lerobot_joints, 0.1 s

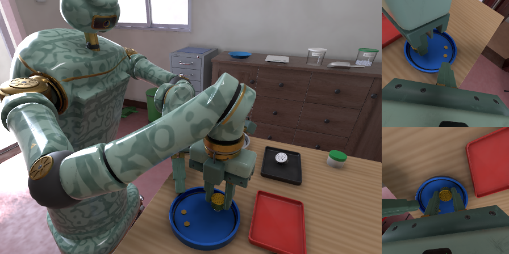R joints 102 39 -54 77 137 -153 -160, 661 -307 33, 1 0 -100, 97 -26 1, 29. L joints 101 -18 -72 68 76 -69 35, 576 -296 31, 29 -69 -67, -92 -39 0, 0. Torso joints 87. Camera 686 -624 373, -22 84 -49, 97 26 1
{"right_j1.pos": 102.3, "right_j2.pos": 39.1, "right_j3.pos": -54.3, "right_j4.pos": 77.0, "right_j5.pos": 137.2, "right_j6.pos": -152.8, "right_j7.pos": -159.6, "right_grip.pos": 26, "left_j1.pos": 100.6, "left_j2.pos": -17.9, "left_j3.pos": -71.8, "left_j4.pos": 68.2, "left_j5.pos": 76.0, "left_j6.pos": -68.8, "left_j7.pos": 34.9, "left_grip.pos": 0, "t1.pos": 87.0}

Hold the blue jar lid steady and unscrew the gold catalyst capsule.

{"right_j1.pos": 102.4, "right_j2.pos": 39.0, "right_j3.pos": -54.2, "right_j4.pos": 76.8, "right_j5.pos": 137.2, "right_j6.pos": -152.8, "right_j7.pos": -159.7, "right_grip.pos": 37, "left_j1.pos": 100.3, "left_j2.pos": -18.4, "left_j3.pos": -72.3, "left_j4.pos": 66.7, "left_j5.pos": 76.4, "left_j6.pos": -69.0, "left_j7.pos": 34.1, "left_grip.pos": 0, "t1.pos": 86.4}
